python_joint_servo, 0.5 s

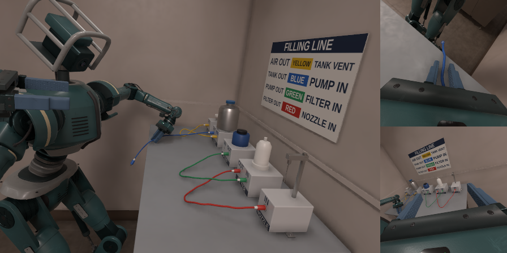R joints 21 56 61 126 -69 89 7, 300 -364 405, 80 60 -7, 59 -80 -8, 110. L joints 79 95 -98 92 -60 103 -137, 231 469 16, -46 -50 -74, -74 68 -1, 24. Torso joints 350. Base. Camera 599 -752 495, -13 95 -29, 98 17 10
right.servo_j([0.361, 0.975, 1.064, 2.197, -1.204, 1.551, 0.124])
right.gripper.move(0.110)
left.servo_j([1.385, 1.657, -1.710, 1.608, -1.055, 1.794, -2.395])
left.gripper.move(0.024)
torso.move(0.350)
base.move(0.000, 0.000, 0.000)

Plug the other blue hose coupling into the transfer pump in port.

right.servo_j([0.361, 0.978, 1.061, 2.197, -1.205, 1.549, 0.124])
left.servo_j([1.382, 1.658, -1.713, 1.613, -1.054, 1.782, -2.392])
left.gripper.move(0.000)
